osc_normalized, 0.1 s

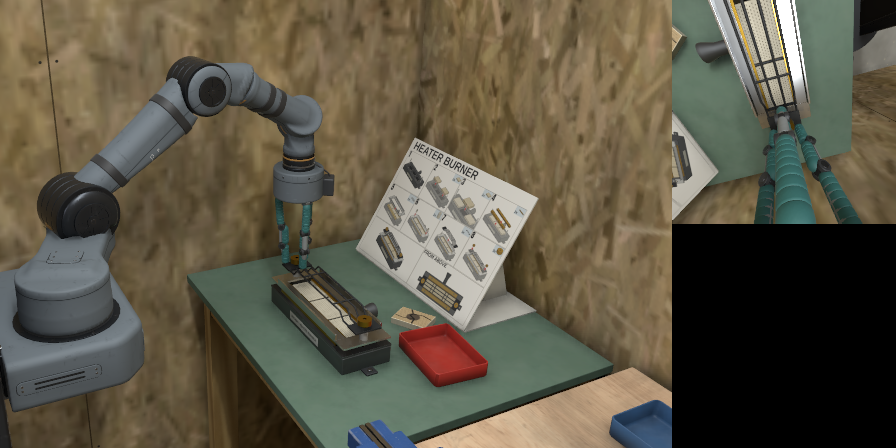R 562 227 101, 0 0 -100, -88 -47 0, 34. Base. Camera -110 -1090 826, 46 79 -40, 87 -49 3

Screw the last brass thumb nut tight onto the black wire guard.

[0.001, -0.001, -0.002, -0.001, -0.001, 0.361, 0.46, 0.000, 0.000, 0.000]
